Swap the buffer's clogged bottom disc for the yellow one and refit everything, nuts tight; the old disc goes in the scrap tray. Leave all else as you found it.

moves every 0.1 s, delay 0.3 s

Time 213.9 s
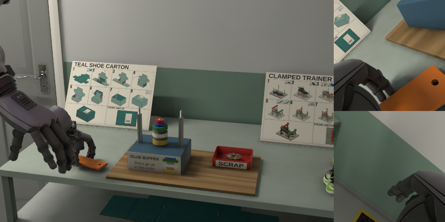C519 R439593450500600500597500475096t515488623i526605624m505606625r484606622l460602603e344585464 L420685643500600500449500414052t515486625i524419625m505420625r489460566l473462559e337597629

Lt500496500i500501500m500501500
Lt501485498i500503500m500503499r500500498l500500498
Lt501477496i500506499m500509498r500500497
Li499509499m500509498l500500497
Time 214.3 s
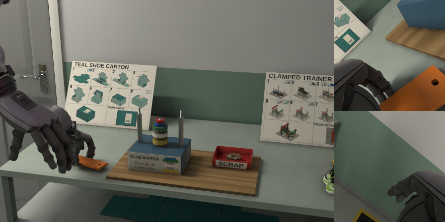C519 R439593450500600500597500475096t515488623i526605624m505606625r484606622l460602603e344585464 L420685643500600500449500414050t515487625i523422625m505421625r489460566l473462559e337597629

L500495500t501480496i499512498m500512497r500500497
L500485500r500500497l500500498
L501472500500499500500t502480496l500500498
L503460500500497500500r500500497l500500498
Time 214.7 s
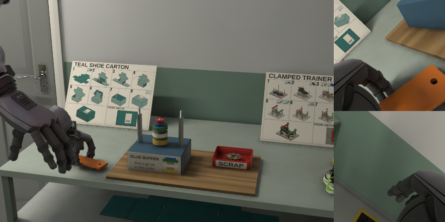C519 R439593450500600500597500475096t515488623i526605624m505606625r484606622l460602603e344585464 L420683643500600500449500414047t515483624i523422625m505422625r489460562l473462556e337597629

L507450499500496500500
L511446499500496500500r500499497l500499498
L516444499501496500500
L522446500501496500500
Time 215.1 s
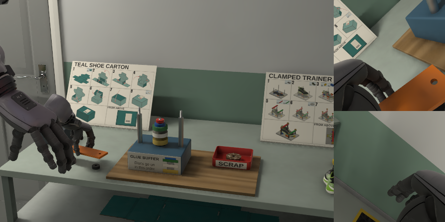C519 R439593450500600500597500475096t515488623i526605624m505606625r484606622l460602603e344585464 L422669643500600500452500412047t515484624i523422625m505422625r489460559l473462554e332595628

L528448499500496500500r500499499l500499498
L534451499500496500500
L540454498500495500500
L544460498500495500500r500499499l500499499
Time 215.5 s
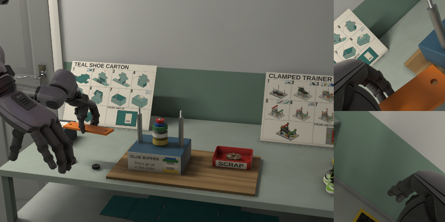C519 R439593450500600500597500475096t515488623i526605624m505606625r484606622l460602603e344585464 L430647642500600500457500410047t515484624i523422625m505422625r488459557l473461552e337597625

L549464498500496500500
L552469498501496500500
L553475498501496500500
L556479498500496500500
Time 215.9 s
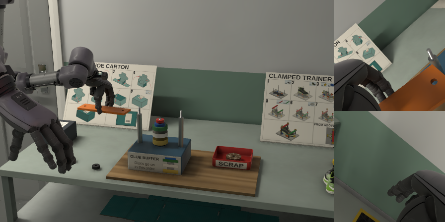C519 R439593450500600500597500475096t515488623i526605624m505606625r484606622l460602603e344585464 L447630642500600500463500407047t515484624i523422625m505422625r488458556l472460551e359602624

L558485498500496500500
L559491498500495500500
L556500498500495500500
L551510499500496499500
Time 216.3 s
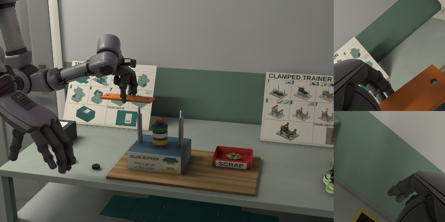C519 R439593450500600500597500475096t515488623i526605624m505606625r484606622l460602603e344585464 L473621641500600500469500405047t515484624i523422625m505422625r488457556l472460550e386601624

L537518499500497499500
L520523499
L507519499
L500510500
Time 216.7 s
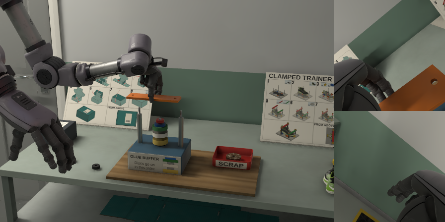C519 R439593450500600500597500475096t515488623i526605624m505606625r484606622l460602603e344585464 L492626641500600500475500403047t515484624i523422625m505422625r488457556l472460550e405594622

hold
hold
hold
L500501499
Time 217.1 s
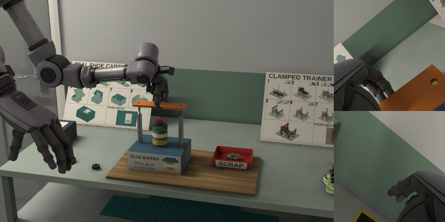C519 R439593450500600500597500475096t515488623i526605624m505606625r484606622l460602603e344585464 L493629641500600500475500403047t515484624i523422625m505422625r488457556l472460550e405594621

L500502498
L500503499t503479496
L500504500
L500504500
L500503500
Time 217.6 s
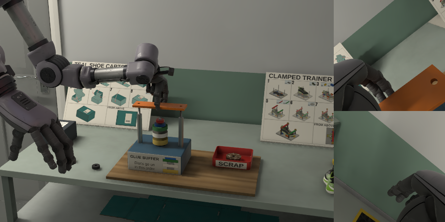C519 R439593450500600500597500475096t515488623i526605624m505606625r484606622l460602603e344585464 L493630640500600500475500403047t515484624i523422625m505422625r488457556l472460550e405594621

L500503500
L500503500
L500503500
L501503500
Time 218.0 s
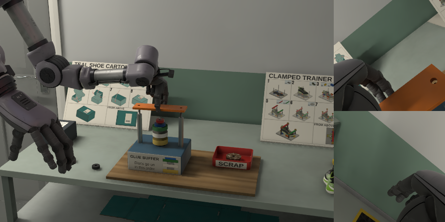C519 R439593450500600500597500475096t515488623i526605624m505606625r484606622l460602603e344585464 L493632640500600500475500403047t516484624i523422625m505422625r488457556l472460550e405594621

L500504500
L500505500
L500505500
L500505500
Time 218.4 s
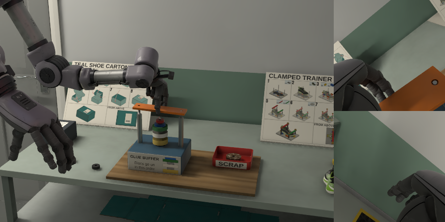C519 R439593450500600500597500475096t515488623i526605624m505606625r484606622l460602603e344585464 L493633640500600500475500403047t516484624i523422625m505422625r488457556l472460550e405594621

L500505500
L500499500
hold
hold
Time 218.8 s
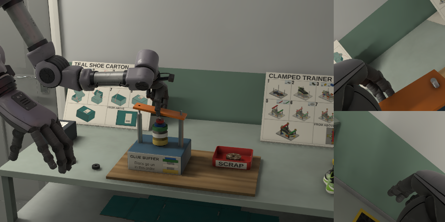C519 R439593450500600500597500475096t515488623i526605624m505606625r484606622l460602603e344585464 L493635640500600500475500403046t516484624i523422625m505423625r488457556l472460550e405594621

L500500500t501479496i499510499m500510498
hold
hold
hold
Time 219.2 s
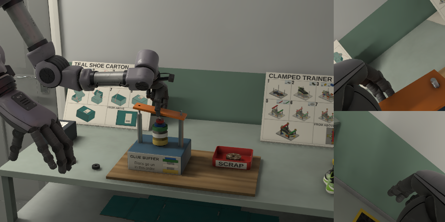C519 R439593450500600500597500475096t515488623i526605624m505606625r484606622l460602603e344585464 L493635640500600500475500403047t516484624i523422625m505423625r488457556l472460550e405594621

hold
L500500500500499500500
L499501500
L499503500
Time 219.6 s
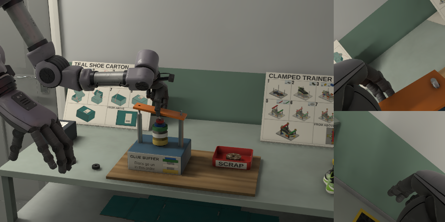C519 R439593450500600500597500475096t515488623i526605624m505606625r484606622l460602603e344585464 L493635640500600500475500403047t515484624i523422625m505422625r488457556l472460550e405594621

L500504500
L500505500
L500504500
L500504500
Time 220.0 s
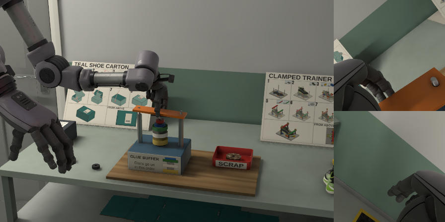C519 R439593450500600500597500475096t515488623i526605624m505606625r484606622l460602603e344585464 L493637640500600500476500403047t515484624i523422625m505422625r488457556l472460550e405594621

L500504500
L500505500
L500504500
L500499500
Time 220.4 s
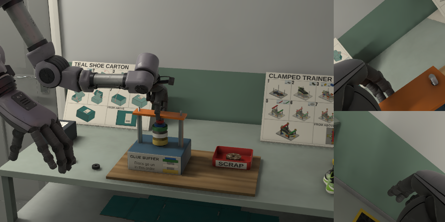C519 R439593450500600500597500475096t515488623i526605624m505606625r484606622l460602603e344585464 L493638640500600500476500403047t515484624i523422625m505422625r488457556l472460550e404594621

hold
hold
L500500500
hold
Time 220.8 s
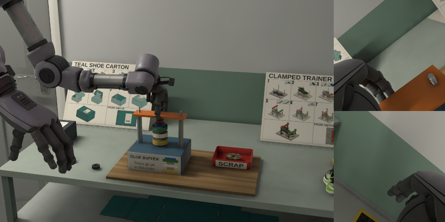C519 R439593450500600500597500475096t515488623i526605624m505606625r484606622l460602603e344585464 L493638640500600500476500403047t515484624i523422625m505422625r488457556l472460550e404594621

hold
Lt502482497i499509499m500509498
Lt501493499i500504499m500504499
Lt500501500i500499500m500499500
hold
Li500499500m500499500
Lt500501500i500499500m500499500
Lt500502500i500498500m500498500
Lt500506500i501495500m500495500r500501502l500501502
Lt500505500r500501505l500501504
Lt500503500i500497500m500497500r500503506l500501504
Lr500502506l500501505
L500493500r500501505l500501505
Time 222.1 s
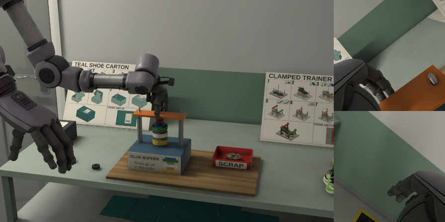C519 R439593450500600500597500475096t515488623i526605624m505606625r484606622l460602603e344585464 L493638640500600500476500403059t515490624i524416625m505416625r488458558l472461552e405594621

L500482500r500500504
L499469500499502500500l500501503
L495461500499504501500
L481462499500507501500
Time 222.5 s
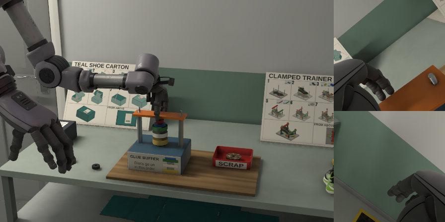C519 R439593450500600500597500475096t515488623i526605624m505606625r484606622l460602603e344585464 L492635640500600500476500403060t514491624i524416625m505416625r489460565l473462558e405594621

L465470497501509500500
L450485496500510500500
L445500496500511500500
L445512497500511501500
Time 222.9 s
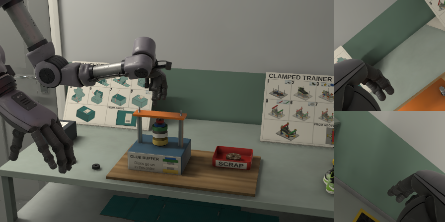C519 R439593450500600500597500475096t515488623i526605624m505606625r484606622l460602603e344585464 L485620640500600500467500406060t514491624i524416625m505416625r489460566l473463560e399597622

L447521496500511501500
L450529496500511501500
L453535496500511500500
L458540497500511500500
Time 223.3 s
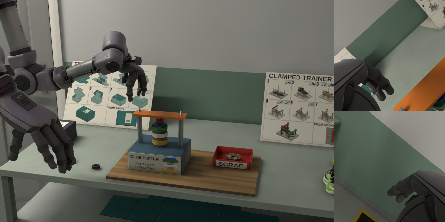C519 R439593450500600500597500475096t515488623i526605624m505606625r484606622l460602603e344585464 L466622638500600500455500411060t514491624i524416625m505416625r489460566l473463560e374602622

L462544497500511500500
L468547497499511500500
L472552498499511500500
L478553499500511500500
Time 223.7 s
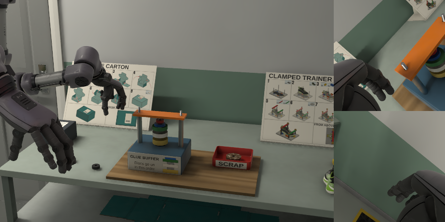C519 R439593450500600500597500475096t515488623i526605624m505606625r484606622l460602603e344585464 L446639636500600500439500420060t514491624i524416625m505416625r489460566l473463560e349601622

L482555499500511500500
L487554499500511499500
L491553499499510499500
L495543500499508500500
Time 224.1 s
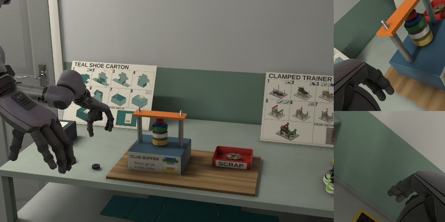C519 R439593450500600500597500475096t515488623i526605624m505606625r484606622l460602603e344585464 L436658636499600500429500430060t514491624i524416625m505416625r489460566l473463560e338597625

L498532500499506500500
L500518500500504500500
hold
L500501500
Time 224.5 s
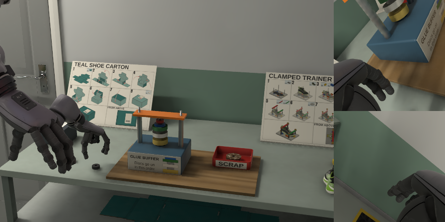C519 R439593450500600500597500475096t515488623i526605624m505606625r484606622l460602603e344585464 L433678635499600500420499440060t514491624i524416625m505416625r489460566l473463560e339598629

hold
L500500500t501499500i500501500m500501500
L501502499t501495500i500505500m500505500
L501506498t500492500i499508500m500508500
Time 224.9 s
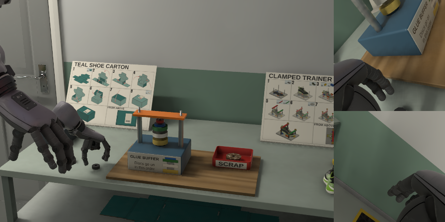C519 R439593450500600500597500475096t515488623i526605624m505606625r484606622l460602603e344585464 L433681635499600500419499442060t514491624i524416625m505416625r489460566l473463560e340598629

L501509499500500499500t500489500i499510500m500510500
L501510499t500498500i500501500m500501500
L500509500t501492499i500504499m500503499r500500499l500500499
L500508500t500501500i500502500m500502500r500500501l500499500
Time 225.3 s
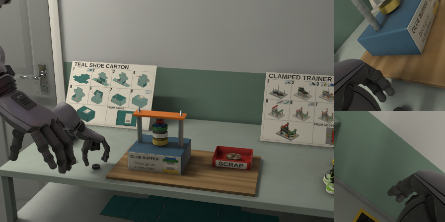C519 R439593450500600500597500475096t515488623i526605624m505606625r484606622l460602603e344585464 L433683635500600500419499442049t515486624i523421625m505421625r489460566l473463560e341598629

L499506501t500497500i500505500m500505500
Lt500497500i500501500m500502500r500499500
L500500500t499500500r500499500
Li500500501r500500499l500501500
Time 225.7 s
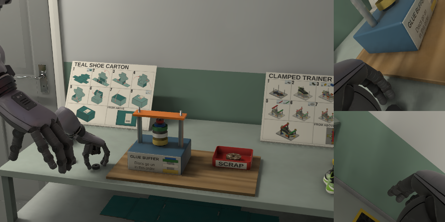C519 R439593450500600500597500475096t515488623i526605624m505606625r484606622l460602603e344585464 L433687635500600500419500442039t515480624i523426625m505426625r489460566l473462559e343599629

Lt500494499i500504500m500504499r500500499l500500499
Lt500498500i500501500m500502500r500501500l500501500
Lt500496500i500504499m500504500
Lt500498501i500505500m500503501
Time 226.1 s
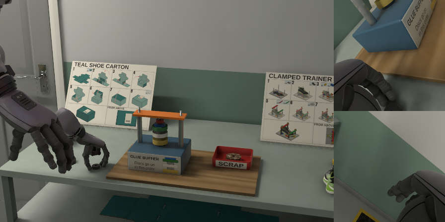C519 R439593450500600500597500475096t515488623i526605624m505606625r484606622l460602603e344585464 L433687635500600500419500442033t515477624i523429625m505429624r489460565l473462559e343599629

Lt500497500i500504500m500504500
Lt500496500i500504500m500504500
Lt500495500i500504500m500505500
hold
Lt500499500i500500499m500501500
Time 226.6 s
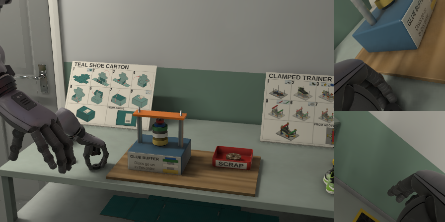C519 R439593450500600500597500475096t515488623i526605624m505606625r484606622l460602603e344585464 L433687635500600500419500442027t515474624i522433625m505433625r489460566l473463560e343599629

Lt501492498i500502499m500502499r500500499l500499499
Lt501486496i500505498m500505497r500500497l500500497
Lt502484495i499507499m500507497
Lt501486496r500500497l500500497
L500492500t501486496i499508498m500508497r500500497l500500498
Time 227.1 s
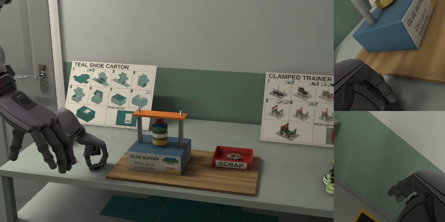C519 R439593450500600500597500475096t515488623i526605624m505606625r484606622l460602603e344585464 L433687635500600500419500442023t515473624i522434625m505434625r489460565l473462559e343599629

L500482500l500500498
L502469500r500500497l500500498
L504459500
L508451500501500500500r500499497l500499498
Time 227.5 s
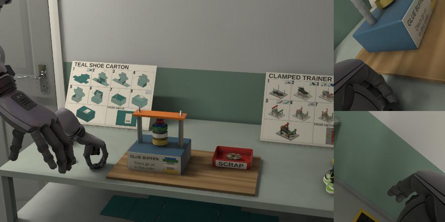C519 R439593450500600500597500475096t515488623i526605624m505606625r484606622l460602603e344585464 L433683635500600500419500442021t515471624i522435625m505435625r489460561l473463555e341598629

L511446500
L518445500
L523446500r500499498l500499498
L528450500
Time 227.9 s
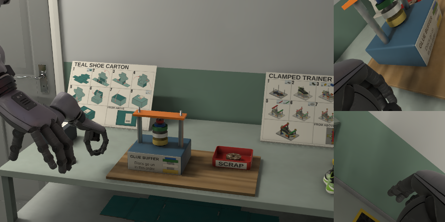C519 R439593450500600500597500475096t515488623i526605624m505606625r484606622l460602603e344585464 L436664635501600500419501442021t515471624i522435625m505435625r488459558l473462553e337597628

L533451500
L538454500r500498499l500499499
L541458500
L544463500
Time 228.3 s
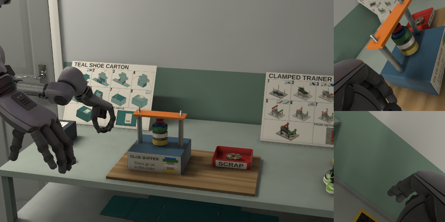C519 R439593450500600500597500475096t515488623i526605624m505606625r484606622l460602603e344585464 L445645635500600500419500442021t515471624i522435625m505435625r488459556l472461551e345600628

L547466500
L549470500
L552474500
L554479500
